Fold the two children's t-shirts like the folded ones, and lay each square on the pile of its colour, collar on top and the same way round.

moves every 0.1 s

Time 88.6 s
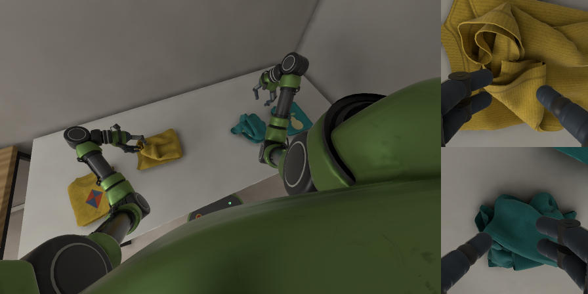C564 R555647388500600500580500440040t500471645i512528647m488528647e555643310 L396669333530594513586467538041t500529646i512472647m488472647e418645254

L511469505493494513500
L517470508493492514500
L520470510492491514500
L521470511493491514500
L521471511493491514500
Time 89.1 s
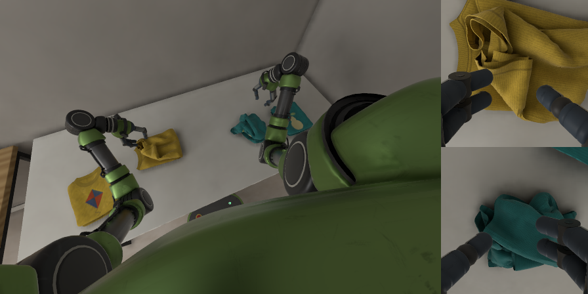C564 R555647388500600500580500440040t500471645i512528647m488528647e555643310 L402657336511599505586488549041t500529646i512472647m488472647e421644259

L518475510494492512500
L512484506
L506492503
hold
hold
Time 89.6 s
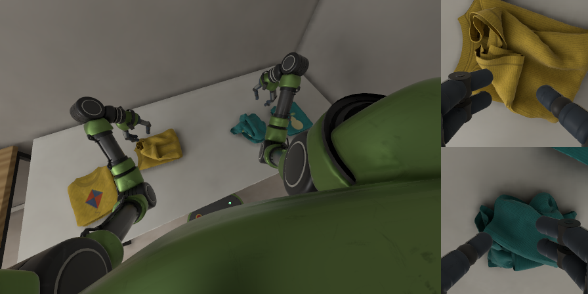C565 R555647388500600500580500440040t500471645i512528647m488528647e555643310 L406651338500600500583500555041t500529646i512472647m488472647e424643263

hold
hold
hold
L501504496498495501500t500507500i500493500m500493500
L502509494496490503500t500516500i500484500m500485500
L503513492494486504500t500523500i500477500m500477500
